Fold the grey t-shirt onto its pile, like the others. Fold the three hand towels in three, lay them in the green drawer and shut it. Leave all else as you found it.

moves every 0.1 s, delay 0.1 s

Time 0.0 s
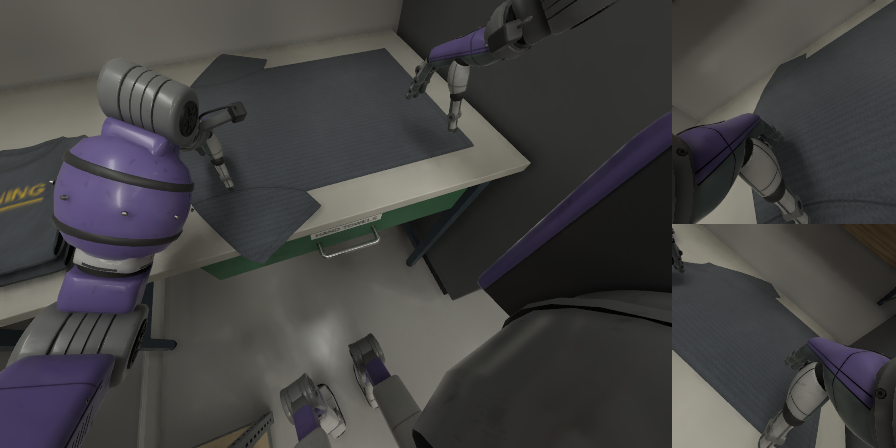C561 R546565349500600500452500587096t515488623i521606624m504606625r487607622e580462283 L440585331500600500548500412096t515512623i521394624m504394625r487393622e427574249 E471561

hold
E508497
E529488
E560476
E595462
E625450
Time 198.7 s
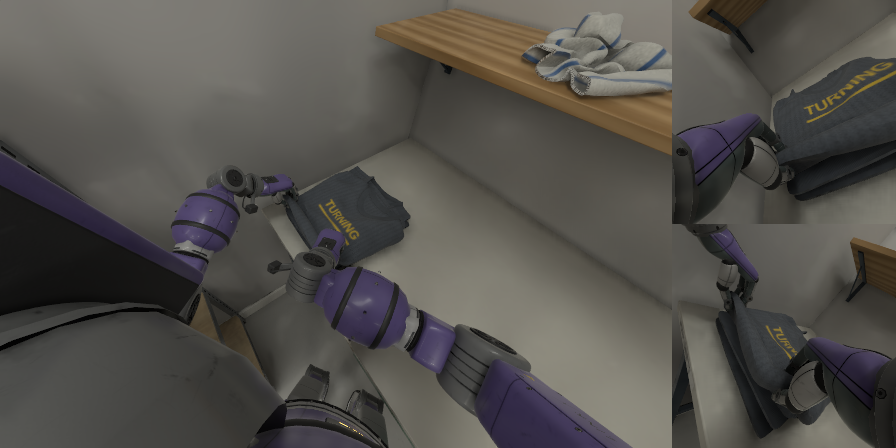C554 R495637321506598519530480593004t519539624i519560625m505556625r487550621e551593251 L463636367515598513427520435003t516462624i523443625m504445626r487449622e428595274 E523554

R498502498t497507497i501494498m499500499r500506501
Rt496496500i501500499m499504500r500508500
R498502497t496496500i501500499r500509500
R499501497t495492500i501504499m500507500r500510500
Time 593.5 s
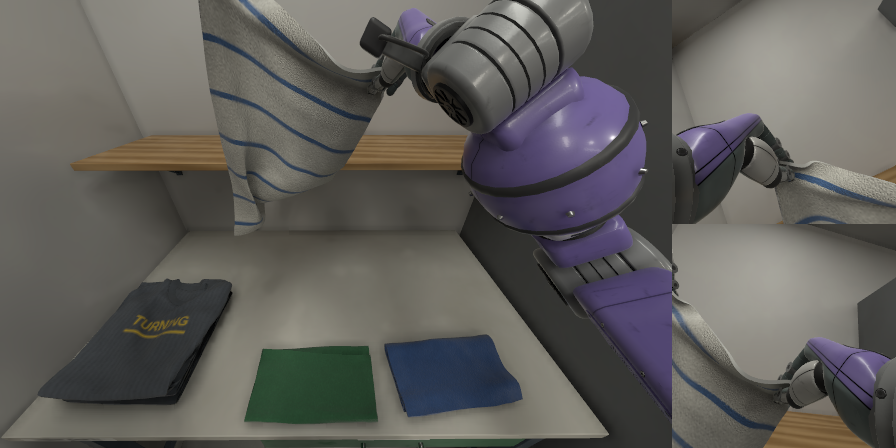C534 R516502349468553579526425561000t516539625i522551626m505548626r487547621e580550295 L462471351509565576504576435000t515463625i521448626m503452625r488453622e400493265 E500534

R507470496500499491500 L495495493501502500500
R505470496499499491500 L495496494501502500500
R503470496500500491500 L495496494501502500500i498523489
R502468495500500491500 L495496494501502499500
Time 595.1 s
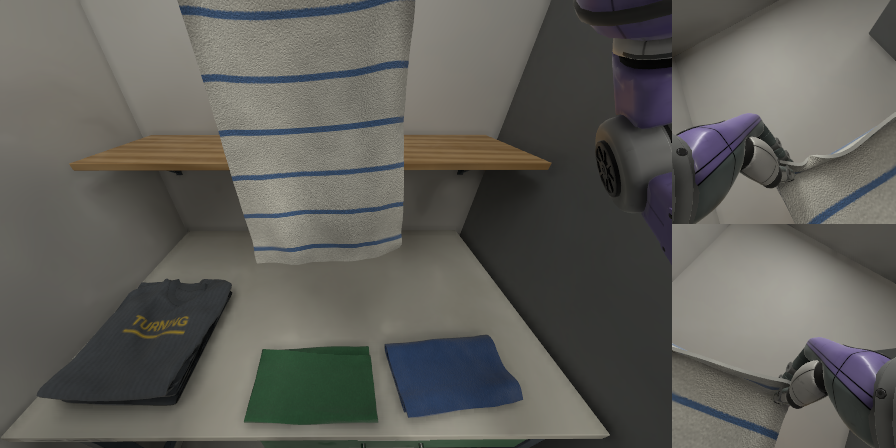C534 R520466343484561578500421562000t516539625i522551626m505548626r487547621e575514295 L457466343515562577500578438000t515463625i521448626m503452625r488453622e393496259 E500534

hold
hold
hold
hold
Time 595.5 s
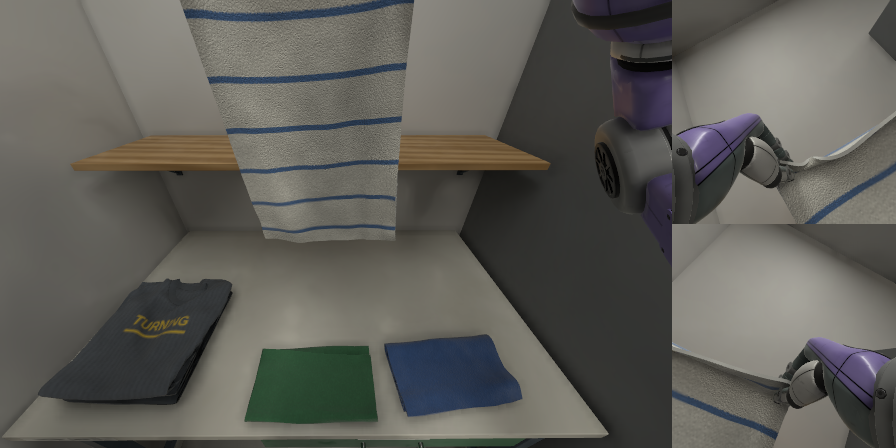C534 R520467343484561578500422562000t516539625i522551626m505548626r487547621e576514295 L457467343515562577500578437000t515463625i521448626m503452625r488453622e393496258 E500534

hold
hold
hold
hold
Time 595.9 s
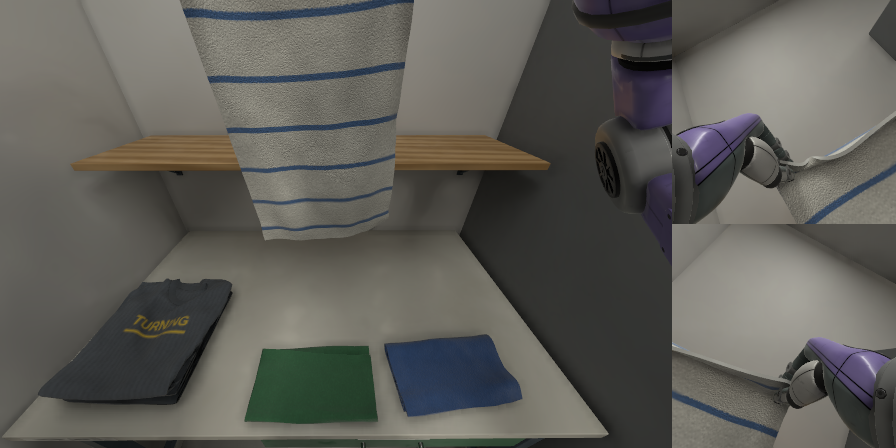C534 R520467343484561578500421562000t516539625i522551626m505548626r487547621e576514295 L457466343515562577500578438000t515463625i521448626m503452625r488453622e393496258 E500534

hold
hold
hold
hold
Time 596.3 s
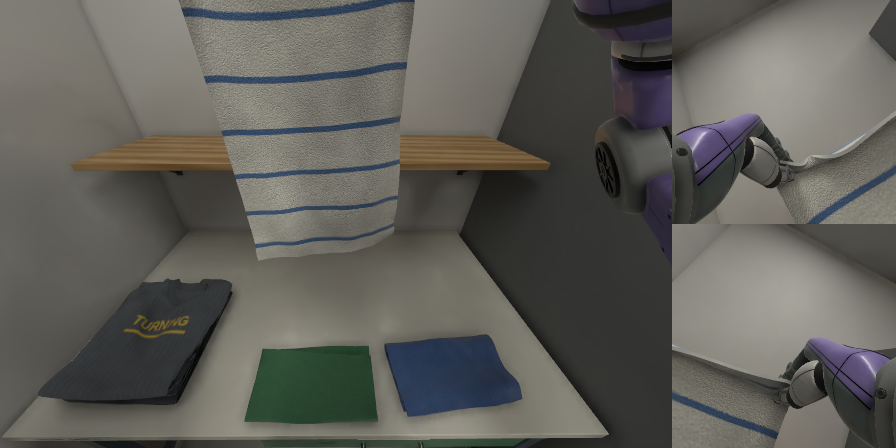C534 R520467343484561578500421562000t516539625i522551626m505548626r487547621e576514295 L457466343515562577500578438000t515463625i521448626m503452625r488453622e393496258 E500534

hold
hold
hold
hold
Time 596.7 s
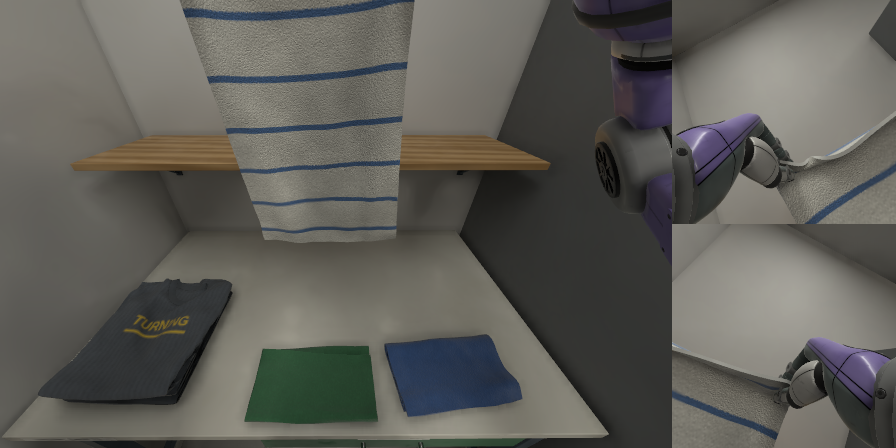C534 R520467343484561578500421562000t516539625i522551626m505548626r487547621e576514295 L457466343515562577500578438000t515463625i521448626m503452625r488453622e393496258 E500534

hold
hold
hold
hold
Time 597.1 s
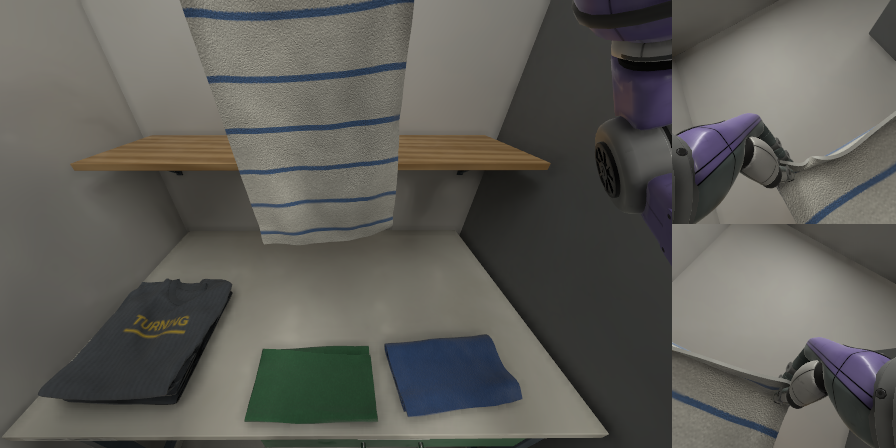C534 R520467343484561578500421562000t516539625i522551626m505548626r487547621e576514295 L457466343515562577500578438000t515463625i521448626m503452625r488453622e393496258 E500534

hold
hold
hold
hold
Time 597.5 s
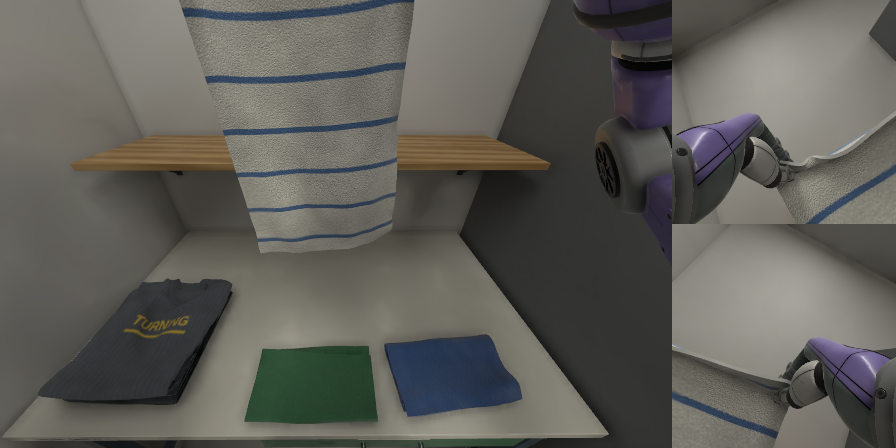C534 R520467343484561578500421562000t516539625i522551626m505548626r487547621e576514295 L457466343515562577500578438000t515463625i521448626m503452625r488453622e393496258 E500534

hold
hold
hold
hold
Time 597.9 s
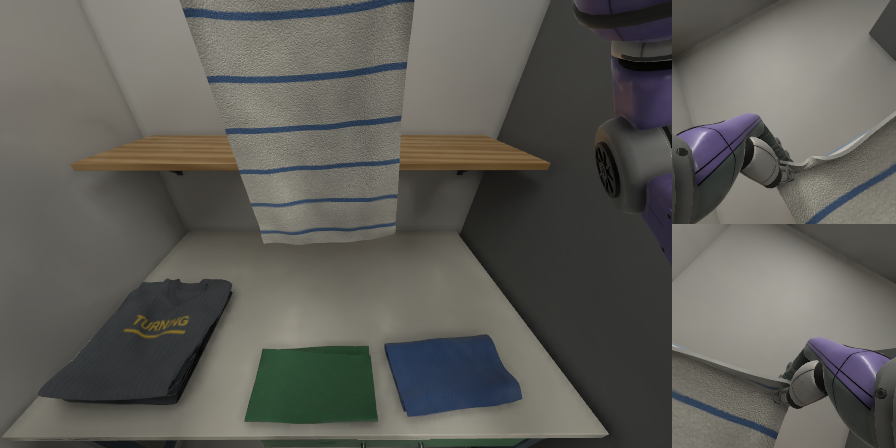C534 R520467343484561578500421562000t516539625i522551626m505548626r487547621e576514295 L457466343515562577500578438000t515463625i521448626m503452625r488453622e393496258 E500534

hold
hold
R509512499499500499500 L508512499499500500500
R518524498498500499500 L517525498498500500500
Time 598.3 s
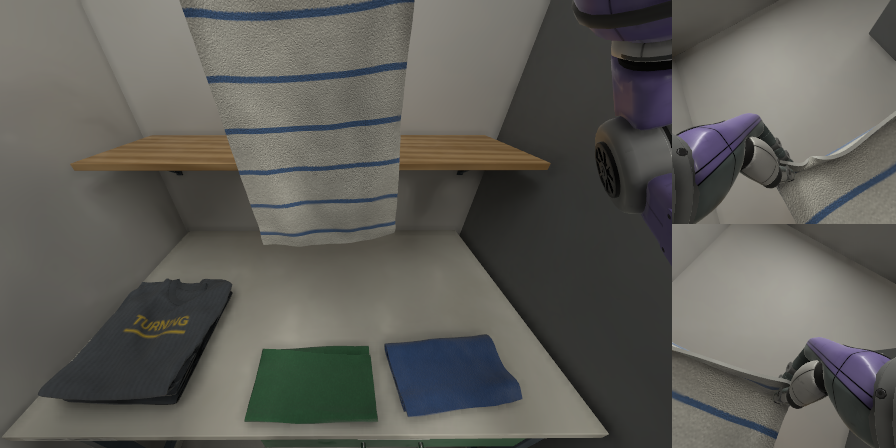C534 R520467343484561578500421562000t516539625i522551626m505548626r487547621e576514295 L457467343516562577500578438000t515463625i521448626m503452625r488453622e393496258 E500534

R523532498497500500500 L522532498497500500500
R522532498497500500500 L521531498497500500500
R519533497497500500500 L517532497497500500500
R516532497497500500500 L514532497497500500500e501502504
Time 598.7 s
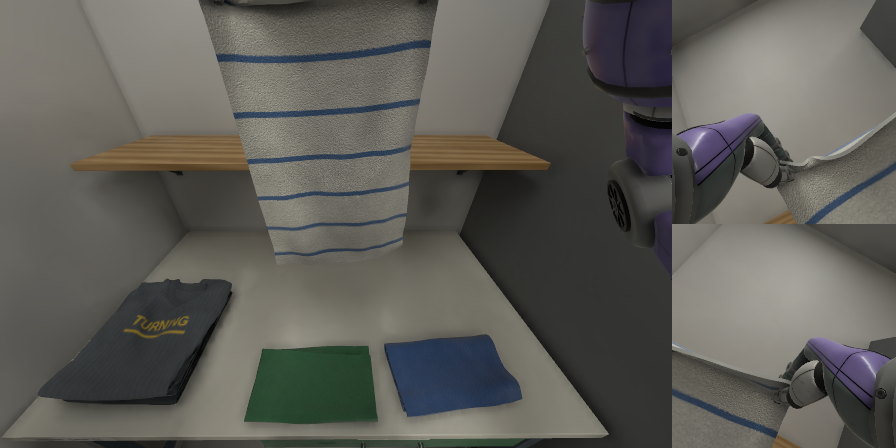C534 R528480342485564575500424565000t516539625i522551626m505548626r487547621e583524294 L465479342516565575500576435000t515463625i521448626m503452625r488453622e393497261 E500534

R514533497496500500500 L513534496497500500500e502502504
R513533497496500500500 L511534497497500500500e500504504
R509532496497500500500 L508533496497500500500
R505535497497500500500 L504535498496499501500
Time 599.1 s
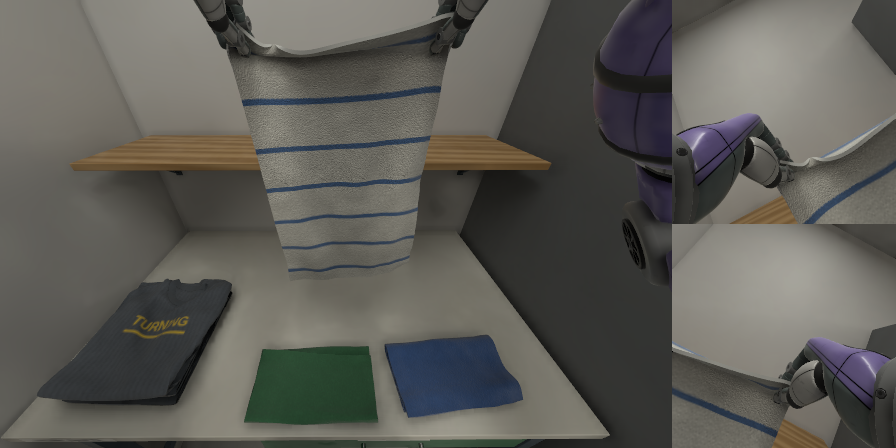C534 R534493340484567573500426568000t516539625i522551626m505548626r487547621e591533290 L470493340516567572500573432000t515463625i521448626m503452625r488453622e394499262 E500534

R502534496497500500500e512520488 L501535496497500501500
R501537496496500499500 L500538496497500500500
R501538496 L500537496497500500500
R501542496496500500500 L499541497496500500500
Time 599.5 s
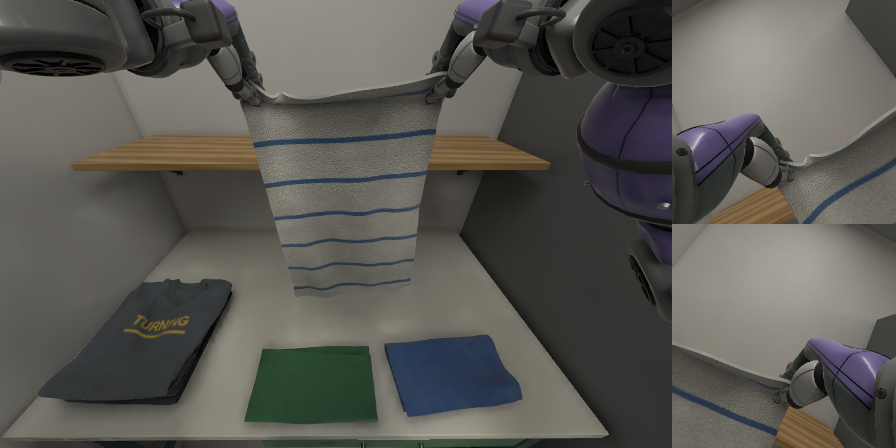C534 R535508339485570570500429571000t516539625i522551626m505548626r487547621e596543286 L471508339516570570500571429000t515463625i521448626m503452625r488453622e392503264 E500534

R500539496497500500500 L499539496497500500500
R500536496497500500500 L500537495497500500500e498511503
R500534496497500500500 L500534496497500500500
R501530496497500500500 L500530497497500500500
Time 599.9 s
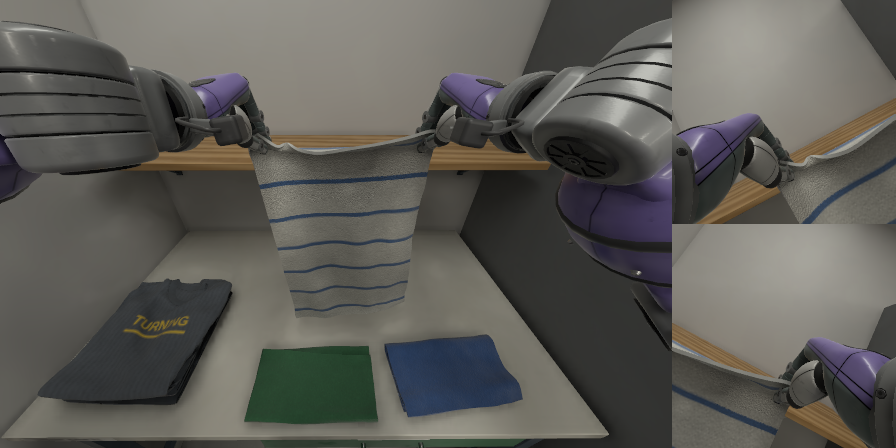C534 R535524337485573567500432573000t516539625i522551626m505548626r487547621e600553281 L471524337516573566500567426000t515463625i521448626m503452625r488453622e390509266 E500534

R500527497 L499527498
R500524498498500500500 L499524498498500501500
R500521498 L499521498
R501519498498500500500e506506491 L500520498
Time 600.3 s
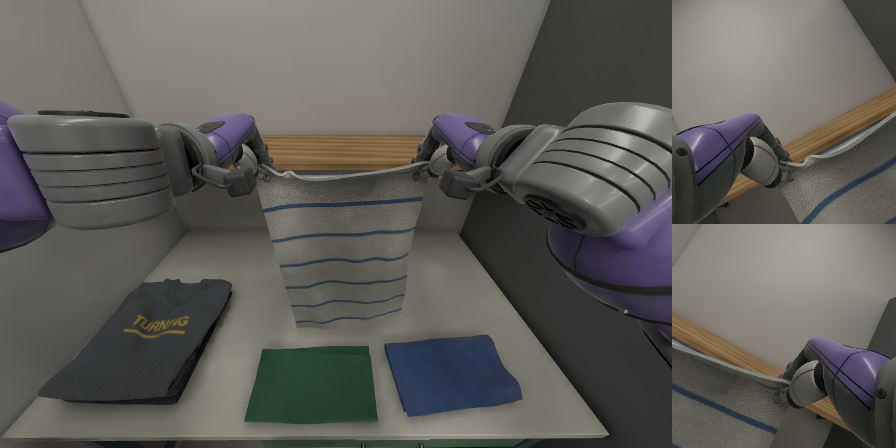C534 R535535336484574565500434575000t516539625i522551626m505548626r487547621e602560276 L471534336516575564499565424000t515463625i521448626m503452625r488453622e390514267 E500534

R501517499e505504492 L500517498499499500500e500504503
R500513499 L500513499e502502503
R500508499 L500507499
hold
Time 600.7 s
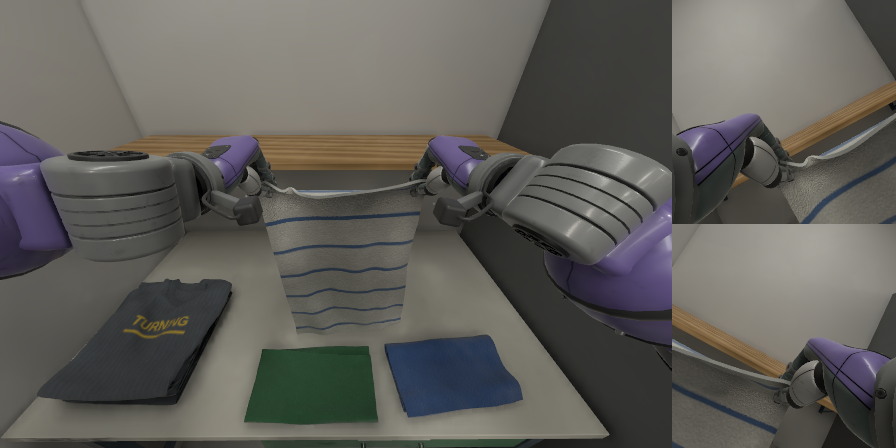C534 R535541335484575564500435576000t516539625i522551626m505548626r487547621e604562272 L471541335515576564500564424000t515463625i521448626m503452625r488453622e390516268 E500534

hold
hold
hold
hold
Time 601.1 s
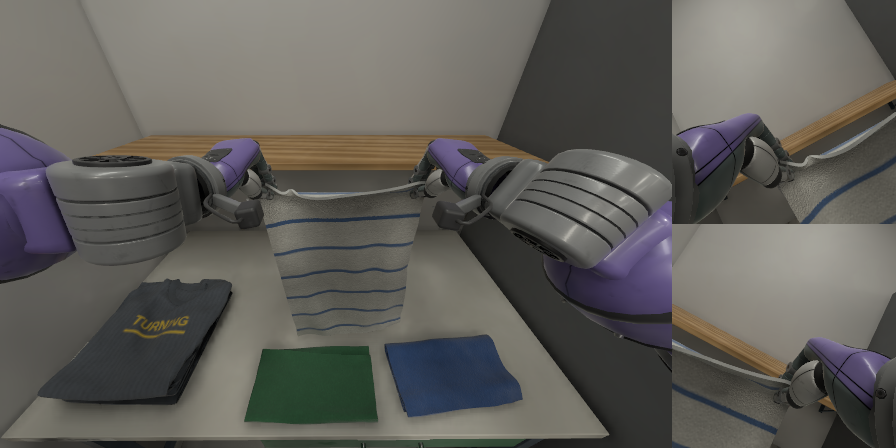C534 R535541335484575564500435576000t516539625i522551626m505548626r487547621e605563272 L471541335515576564500564424000t515463625i521448626m503452625r488453622e390516268 E500534

hold
hold
hold
hold
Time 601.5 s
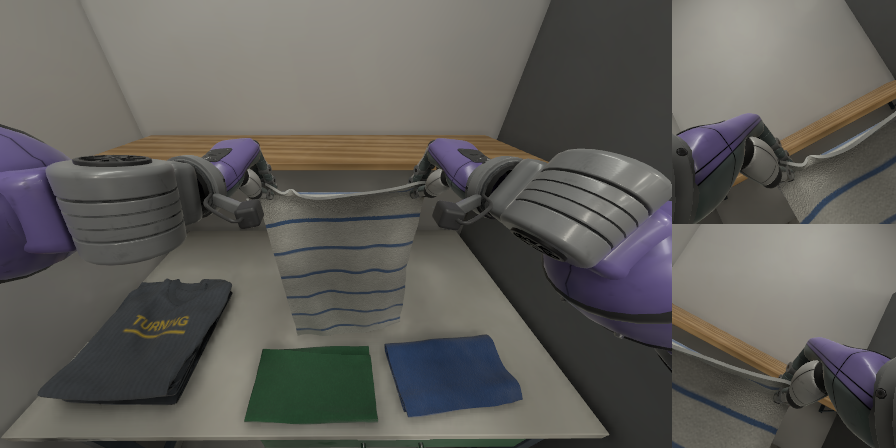C534 R535541335484575564500435576000t516539625i522551626m505548626r487547621e605563272 L471541335515576564500564424000t515463625i521448626m503452625r488453622e390516268 E500534

hold
hold
R500507505499500500500 L499506505499500500500
R500514509 L499511509
R501519512498500500500 L500516512498500500500
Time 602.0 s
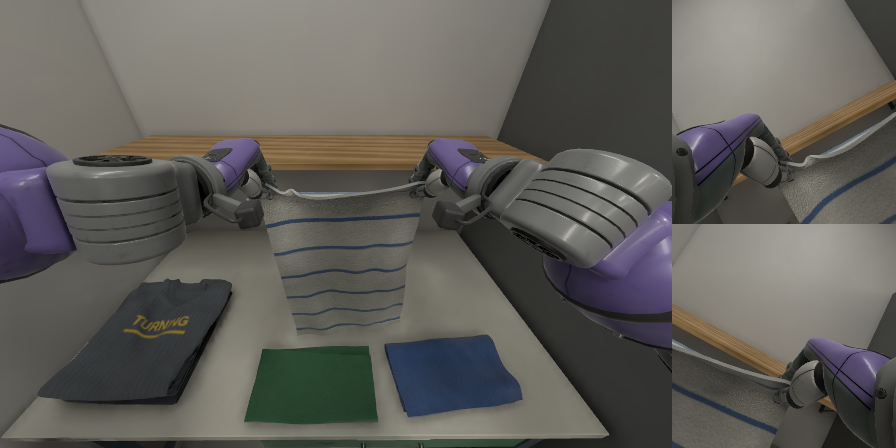C534 R535542336484575564500435576000t516539625i522551626m505548626r487547621e604563272 L471542336515576563500564423000t515463625i521448626m503452625r488453622e390517269 E500534

R501518511 L500516512
R501519511499500500500 L500518511498500500500
R500520511499500499500 L499518511
R500520512498500499500 L499519512499500500500e503505505
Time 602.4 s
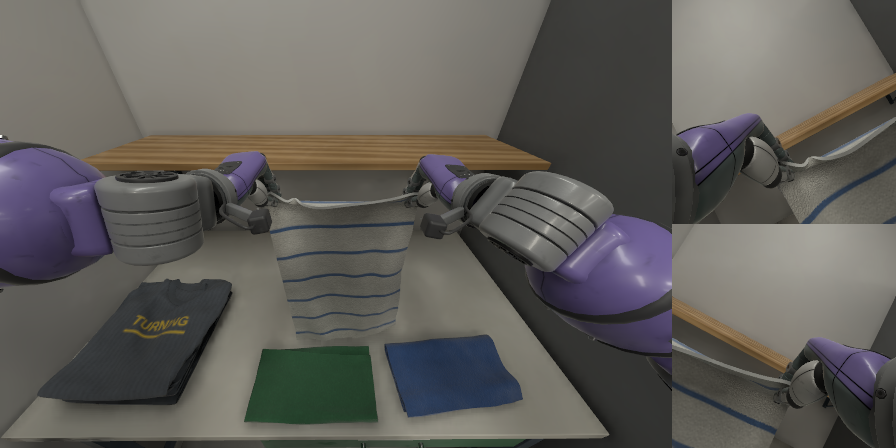C534 R535550340484577562500437578000t516539625i522551626m505548626r487547621e604567269 L471548340515577562500562422000t515463625i521448626m503452625r488453622e391520271 E500534

R500520512 L499519512499500500500
R501521512 L500520512498500500500
R501521511499500501500 L500521511
R501513507 L500514507
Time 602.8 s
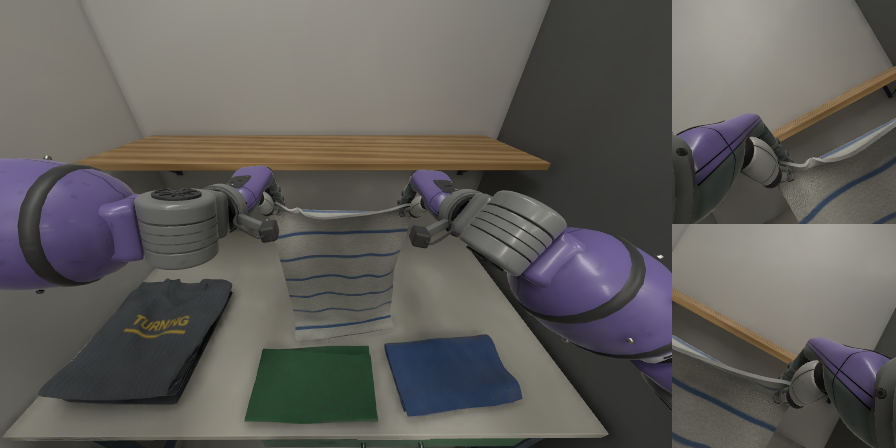C534 R535558345485578561499438579000t516539625i522551626m505548626r487547621e604571268 L471556345515578560500561421000t515463625i521448626m503452625r488453622e392523274 E500534

hold
L499501500
hold
R500500500
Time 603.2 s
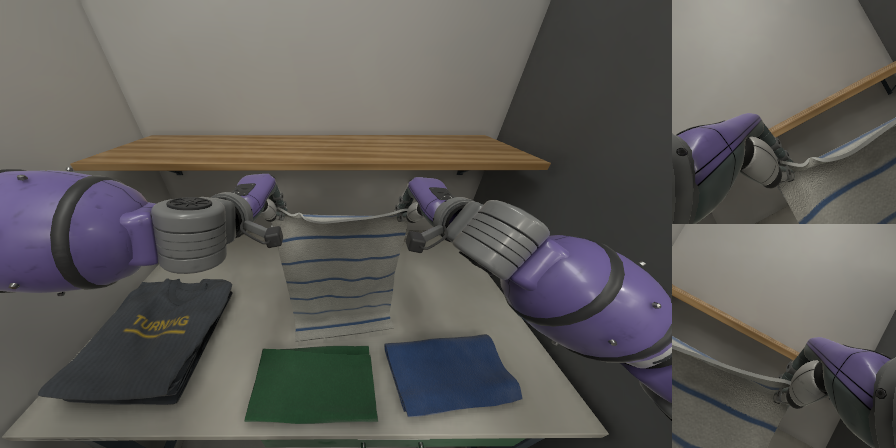C534 R535561347484578560500439579000t516539625i522551626m505548626r487547621e603572267 L471560347516579560500560420000t515463625i521448626m503452625r488453622e393524275 E500534

hold
B508500500
B521500500
B534500500
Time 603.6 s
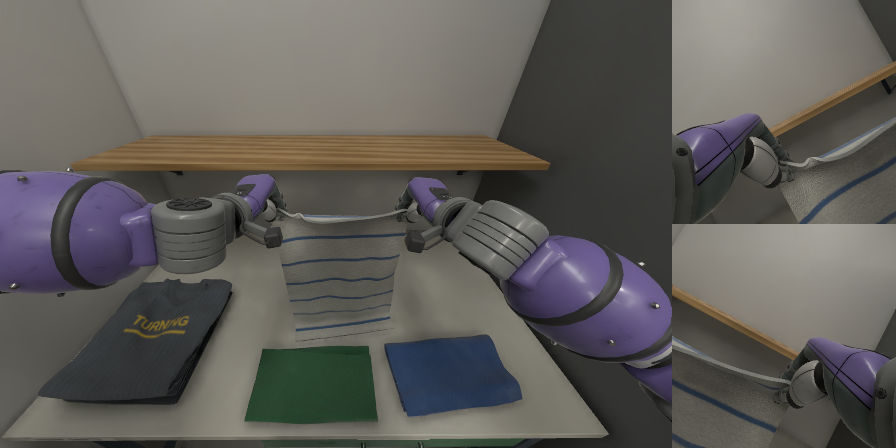C534 R535561347484578560500439579000t516539625i522551626m505548626r487547621e603572268 L471560347516579560500561420000t515463625i521448626m503452625r488453622e392525275 E500534

B538500500
B532500500
B516500500
hold
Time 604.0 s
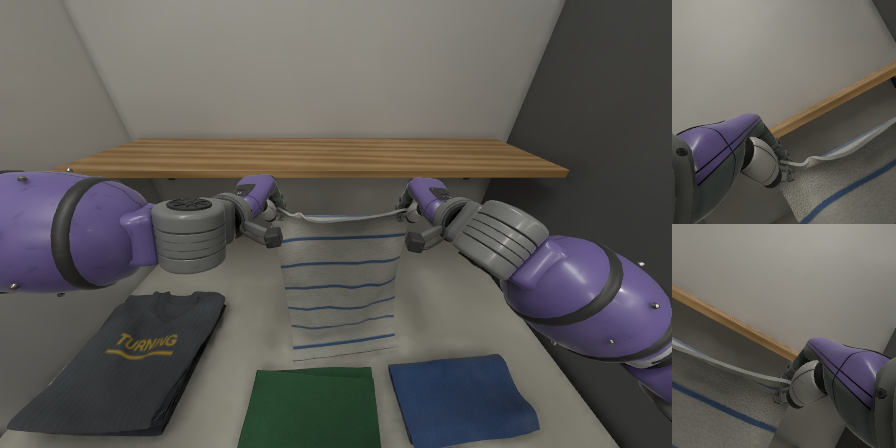C535 R535562347484579560500439580000t516539625i522551626m505548626r487547621e603572265 L471560346516579559500560420000t515463625i521448626m503452625r488453622e392524273 E500534

hold
hold
hold
hold
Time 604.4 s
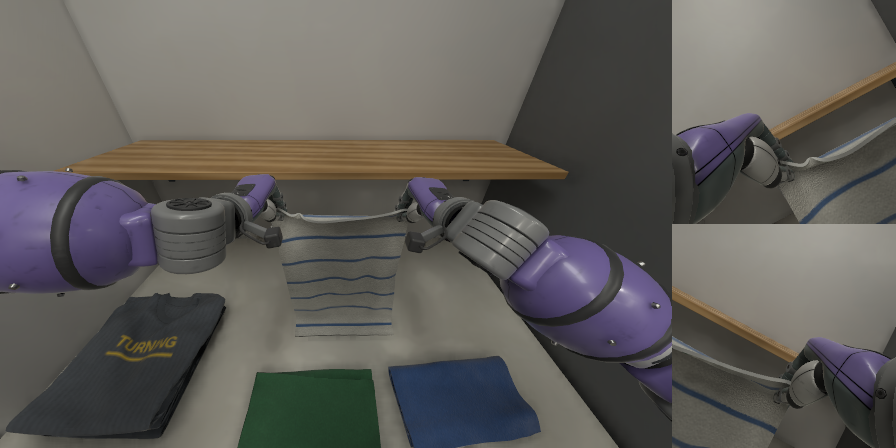C534 R535561347484578561500439579000t516539625i522551626m505548626r487547621e603572268 L471560347516579560500561420000t515463625i521448626m503452625r488453622e392525276 E500534

hold
hold
hold
hold
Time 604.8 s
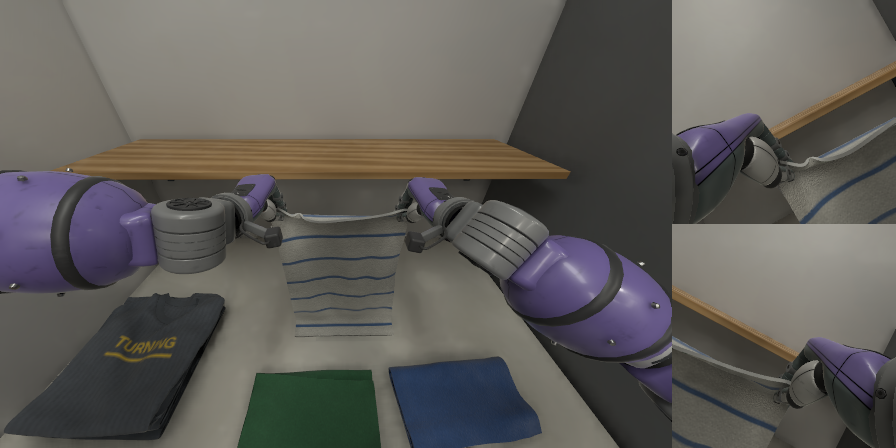C534 R535561347484578560500439579000t516539625i522551626m505548626r487547621e603572267 L471560347516579560500560420000t515463625i521448626m503452625r488453622e392525275 E500534

hold
hold
hold
R500501501 L500501501
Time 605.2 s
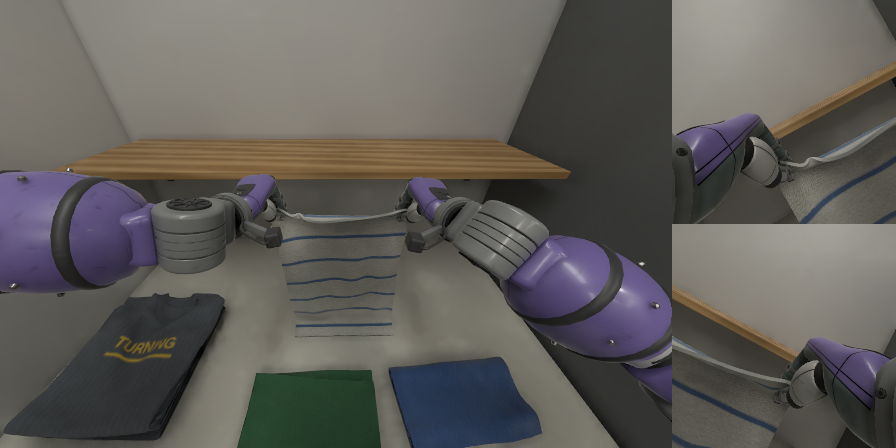C534 R535561347484578560500439579000t516539625i522551626m505548626r487547621e603572267 L471560347516579560500560420000t515463625i521448626m503452625r488453622e392525275 E500534

R500510508 L500510508
R500520516499500500500 L500520516499500500500
R500526520498500500500 L500527520498500500500
R500527520498500500500 L500527521
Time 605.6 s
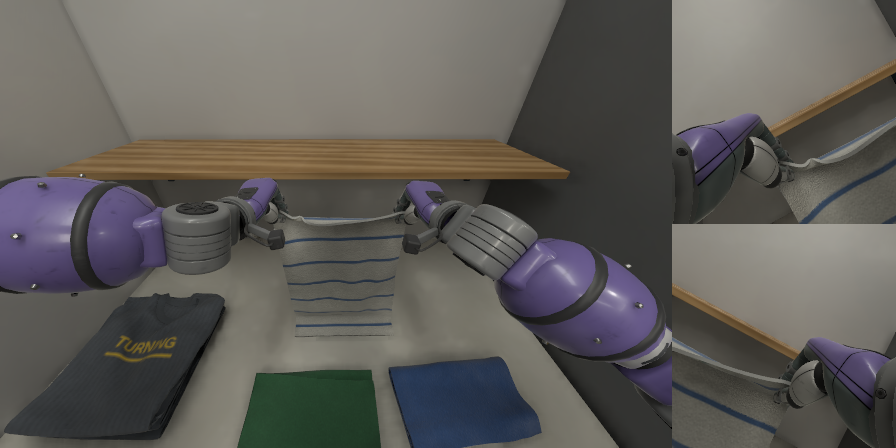C534 R535565350484579560500439579000t516539625i522551626m505548626r487547621e602574267 L471564350516579559500560420000t515463625i521448626m503452625r488453622e393527276 E500534

R501526520 L499526520499500500500e508509510
R501525520499500500500 L499525520499500500500
R500526520498500500500 L500525520499500500500
R500525520 L500525520498500500500
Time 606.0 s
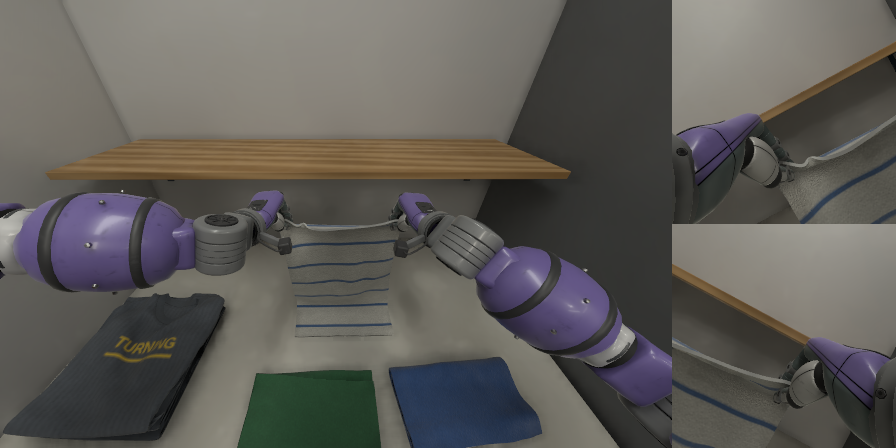C534 R535576358484580558500441581000t516539625i522551626m505548626r487547621e599578267 L471574358516580558500558419000t515463625i521448626m503452625r488453622e397531280 E500534

R500525520499500499500 L499525520
R500526520498500499500e491504504 L499525520
R500525520e491504505 L500525520
R501524520e490505504 L500525520
